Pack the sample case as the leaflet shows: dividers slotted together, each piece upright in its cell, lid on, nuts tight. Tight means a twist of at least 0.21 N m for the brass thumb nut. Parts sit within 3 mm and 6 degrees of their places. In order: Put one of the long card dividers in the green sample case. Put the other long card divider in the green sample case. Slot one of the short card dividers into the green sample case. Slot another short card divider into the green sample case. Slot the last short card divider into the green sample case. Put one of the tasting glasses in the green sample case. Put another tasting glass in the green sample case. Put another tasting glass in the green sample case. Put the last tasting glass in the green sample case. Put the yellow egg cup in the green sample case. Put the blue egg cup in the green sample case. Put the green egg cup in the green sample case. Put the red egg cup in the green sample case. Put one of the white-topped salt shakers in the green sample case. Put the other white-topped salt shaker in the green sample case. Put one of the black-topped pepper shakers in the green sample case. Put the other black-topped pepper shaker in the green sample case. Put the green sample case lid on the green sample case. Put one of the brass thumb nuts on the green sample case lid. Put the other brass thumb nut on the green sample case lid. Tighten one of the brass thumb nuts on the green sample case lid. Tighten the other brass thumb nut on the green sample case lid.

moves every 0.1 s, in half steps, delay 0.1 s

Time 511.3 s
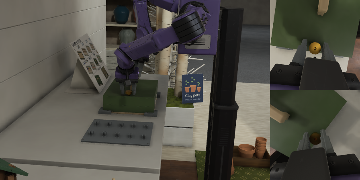C516 R503606688480597484438500578029e512502764 L496608621506587549599499489039e546526538

hold
R499502499
hold
R499504499
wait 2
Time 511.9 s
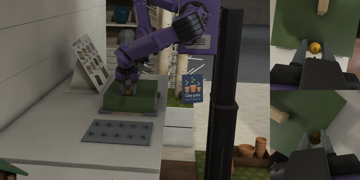C516 R503606688480597484438500578029e511503764 L496608621506587549599499489039e546526538

R500502500
R500504500
R499506499
R499506499
R499506499
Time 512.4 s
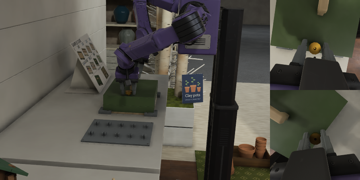C516 R503607688480597484438500578029e511503764 L496608621506587549599499489039e546526538

R499506499
R499506499
R499506499
R497506497
